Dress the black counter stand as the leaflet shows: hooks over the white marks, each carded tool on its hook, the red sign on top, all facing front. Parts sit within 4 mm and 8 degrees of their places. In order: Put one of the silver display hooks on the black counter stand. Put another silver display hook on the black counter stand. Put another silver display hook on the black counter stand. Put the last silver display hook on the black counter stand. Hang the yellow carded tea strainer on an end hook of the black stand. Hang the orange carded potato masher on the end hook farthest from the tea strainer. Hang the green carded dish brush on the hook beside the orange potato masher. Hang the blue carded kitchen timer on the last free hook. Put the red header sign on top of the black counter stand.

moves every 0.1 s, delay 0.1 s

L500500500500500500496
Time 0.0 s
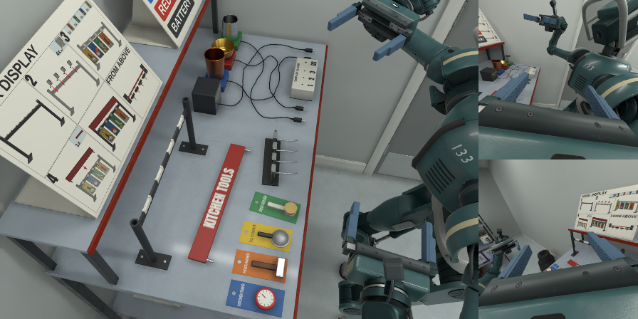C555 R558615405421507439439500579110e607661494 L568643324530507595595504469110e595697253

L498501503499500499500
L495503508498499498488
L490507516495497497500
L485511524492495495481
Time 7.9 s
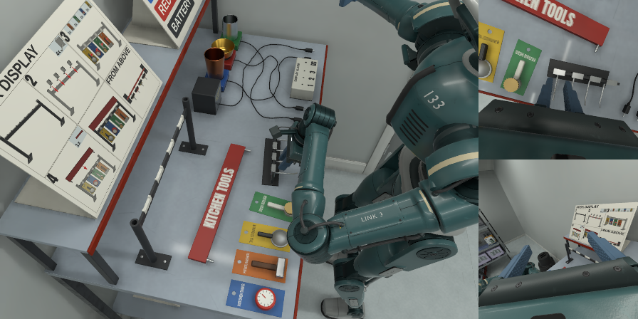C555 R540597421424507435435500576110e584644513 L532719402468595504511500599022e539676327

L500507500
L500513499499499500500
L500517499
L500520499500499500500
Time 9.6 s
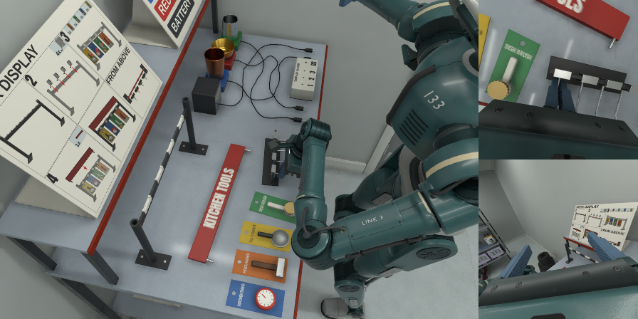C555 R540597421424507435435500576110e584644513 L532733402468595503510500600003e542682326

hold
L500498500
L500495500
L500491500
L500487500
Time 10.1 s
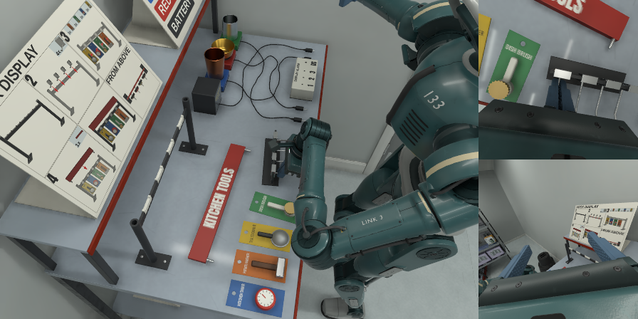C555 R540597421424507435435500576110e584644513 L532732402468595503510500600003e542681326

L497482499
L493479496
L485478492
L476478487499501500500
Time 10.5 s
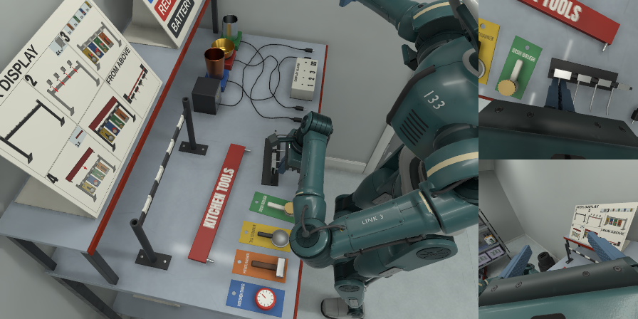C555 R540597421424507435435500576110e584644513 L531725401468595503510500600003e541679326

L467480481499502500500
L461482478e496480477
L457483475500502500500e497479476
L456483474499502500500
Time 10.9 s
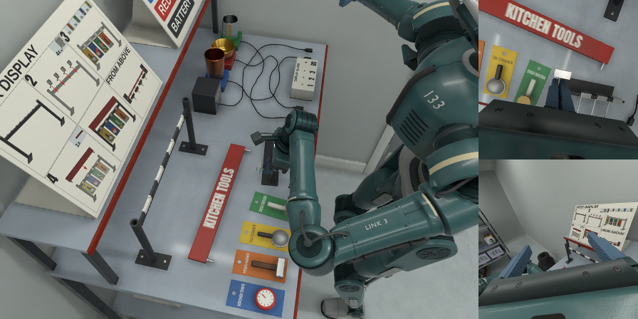C555 R540597421424507435435500576110e584644513 L518716394468595503512501599003e539671318

L456482473499502500500
L456481472499502500500
L456481472500502500500
L456481472500502500500
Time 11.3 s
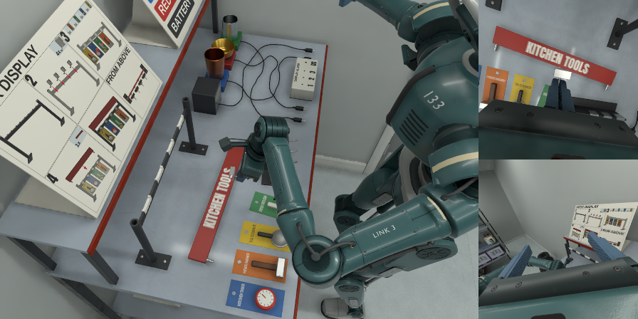C555 R540597421424507435435500576110e584644513 L500709383469595503515502599003e538664310

L457481472
L459480472500502500500
L459479471
L460480471500502500500
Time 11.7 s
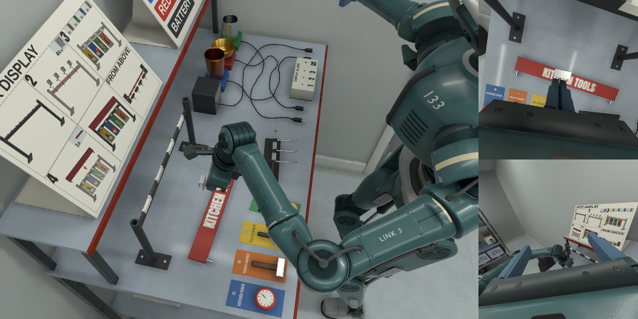C555 R540597421424507435435500576110e584644513 L482700370470595504518501598003e538658306

L460480471
L462480472500501500500
L469483476500501500500
L474485480500501500500
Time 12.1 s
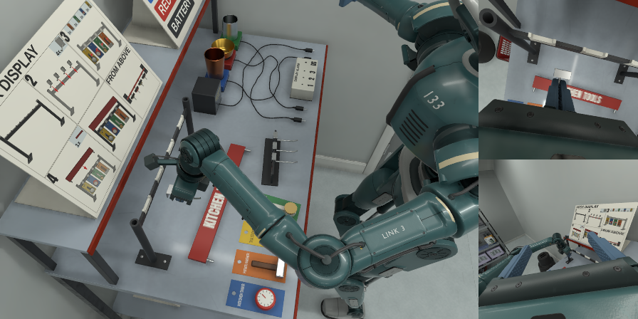C555 R540597421424507435435500576110e584644513 L465692358470595506520500598003e537652307

L482490486
L490494492
L496497496500500501500
hold
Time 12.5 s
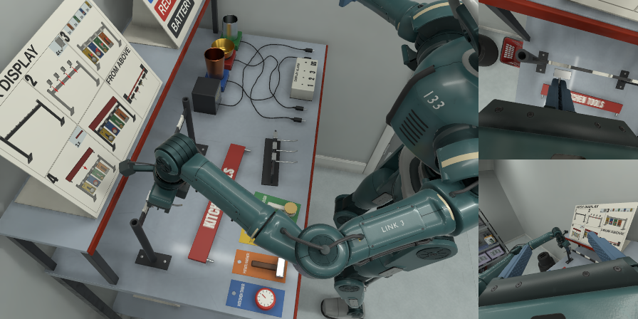C555 R540597421424507435435500576110e584644513 L457687352470595506521500598003e535649309

L500500500
hold
L499501500
L497503500
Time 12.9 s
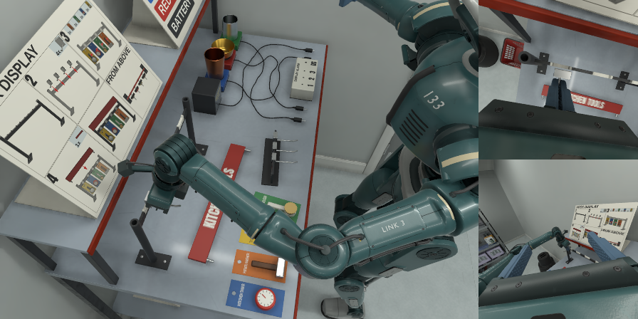C555 R540597421424507435435500576110e584644513 L457687351470595506521500598003e535649309

L495505501
L494507501501500500500
L493509501
L495510501
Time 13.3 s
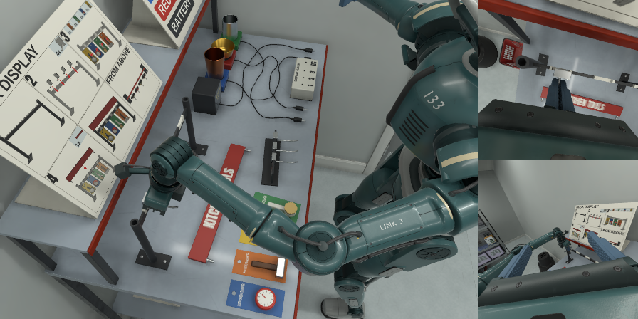C555 R540597421424507435435500576110e584644513 L455689352470595507521499598003e535649311

L497511501
L499511500
L499512500
L499510501
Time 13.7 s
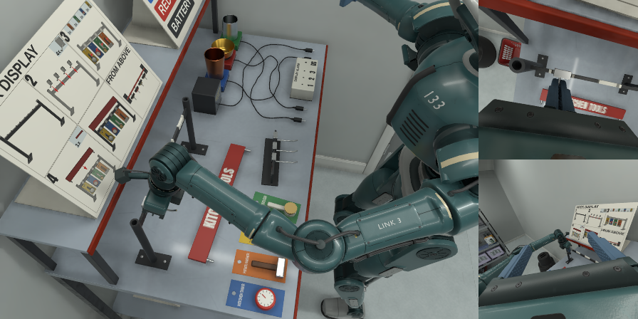C555 R540597421424507435435500576110e584644513 L454694352470595507521499598003e535651312

L499507501
hold
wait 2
L499501500
hold
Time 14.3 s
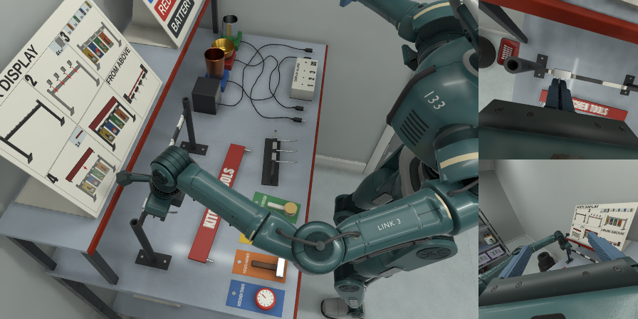C555 R540597421424507435435500576110e584644513 L454696352470595507521499598003e535652312

hold
hold
L499501500500500500519
hold
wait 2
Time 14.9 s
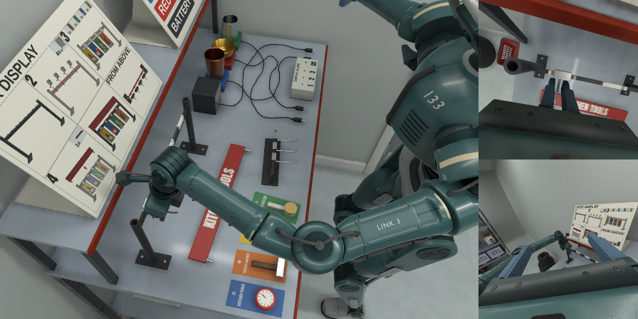C555 R540597421424507435435500576110e584644513 L453696352470595507520499598018e535652312

L501499500
L503497500
L505494499
L508489499
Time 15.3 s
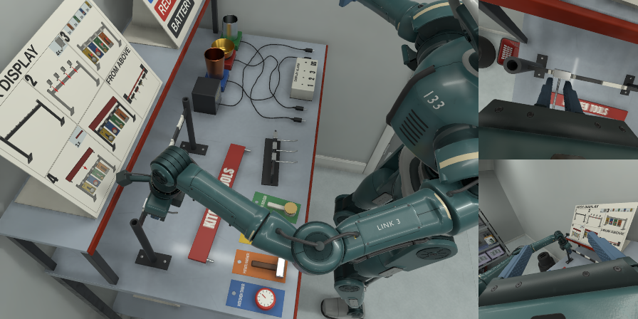C555 R540597421424507435435500576110e584644513 L454696352470595507521499598022e535652312

L513487501
L518488507
L524493515500499499500
L528501524500498499500
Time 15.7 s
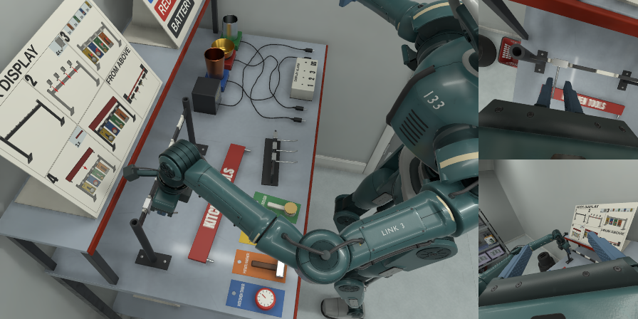C555 R540597421424507435435500576110e584644513 L459691353470595507521499598022e536651307

L532508529500498499500
L536512533500498499500
L537514534500498499500
L537514535500498499500
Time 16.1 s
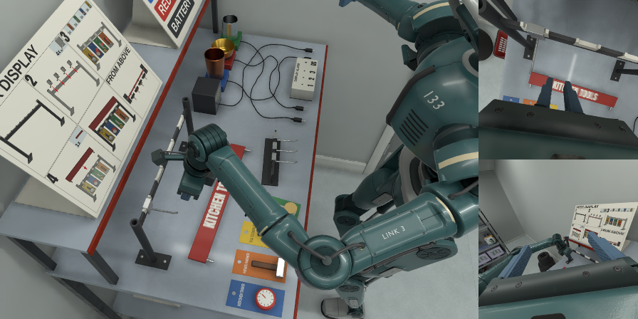C555 R540597421424507435435500576110e584644513 L474694366471595506517499598022e537655307

L538515534500498499500
L538515533500498500500
L539516532500498500500
L539515532500498500500
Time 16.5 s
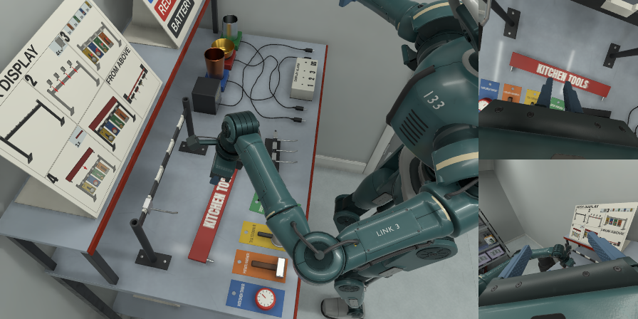C555 R540597421424507435435500576110e584644513 L488699379471596505515500599022e537658310

L539516531
L540516532500499500500
L539517530500498500500
L540517530500498501500
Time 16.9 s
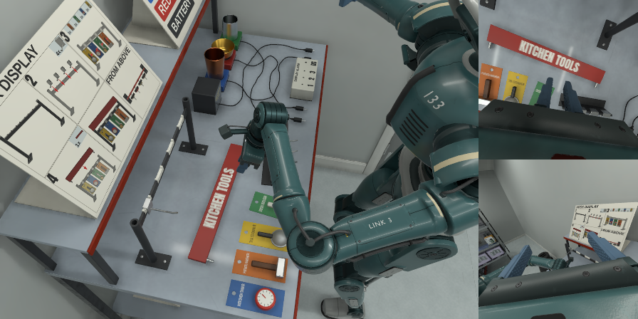C555 R540597421424507435435500576110e584644513 L505706392470595504512500599022e536663318

L539517529
L538516527501499501500
L536515525501498501500
L531513520
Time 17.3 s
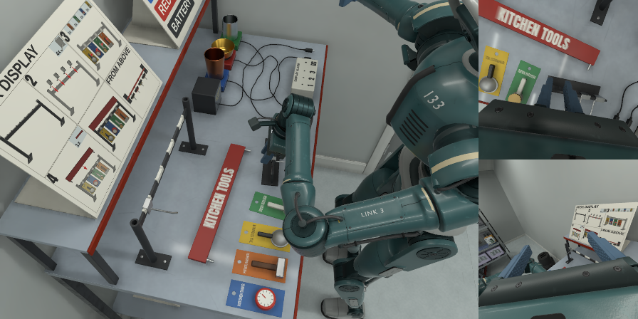C555 R540597421424507435435500576110e584644513 L521713405469595503510500600022e536670329

L525510516500499501500
L517507511
L509504506
L504502502
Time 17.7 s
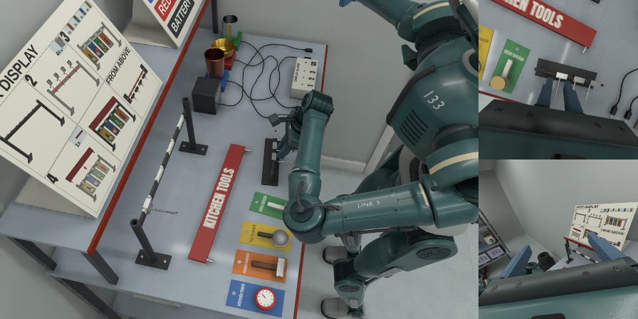C555 R540597421424507435435500576110e584644513 L532718412467594503508500600022e538674337

hold
hold
L500503500
L500508500
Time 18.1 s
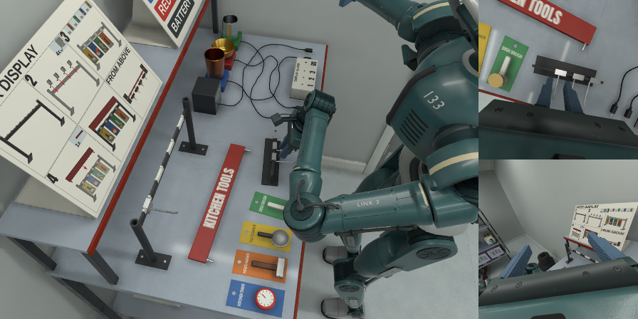C555 R540597421424507435435500576110e584644513 L533718412467595503508500600022e538674338

L500514500500501500500
L500518501
L500521500500501501500
L501522500
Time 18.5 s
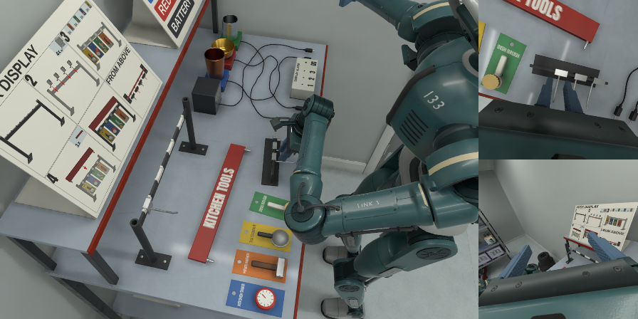C555 R540597421424507435435500576110e584644513 L533724412467595503509500600022e539676338

L500518500500501500500
L500514500
L500509500
L501506500
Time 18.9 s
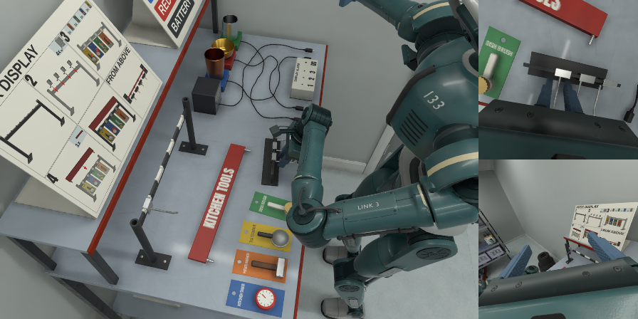C555 R540597421424507435435500576110e584644513 L533731412467594503510500599022e541679337

hold
hold
L500499500500500500478
hold
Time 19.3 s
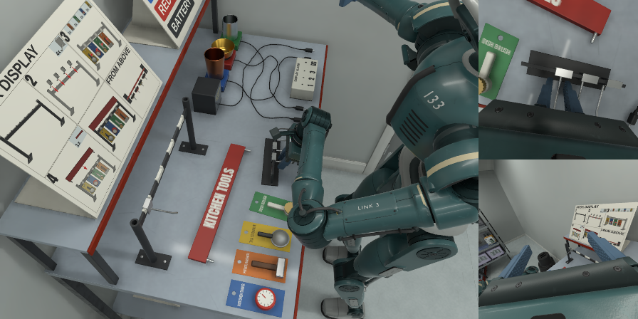C555 R540597421424507435435500576110e584644513 L533733412467594503510500600022e541680337

hold
hold
hold
hold
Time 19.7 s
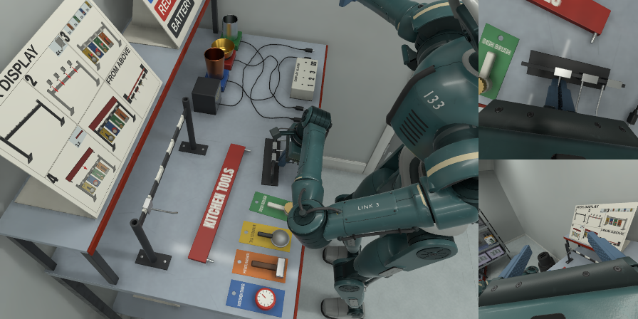C555 R540597421424507435435500576110e584644513 L533733412467594503510500600003e541680337

hold
L499498500
L499495500
L499490500
L499486500
L496482499
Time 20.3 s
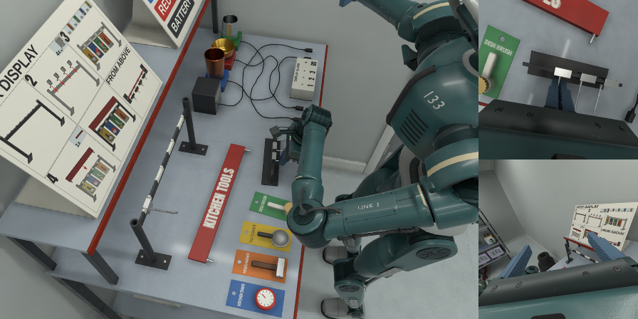C555 R540597421424507435435500576110e584644513 L533730412468595503510500599003e540679337

L491478497
L482476492
L473476487500501500500
L465478483
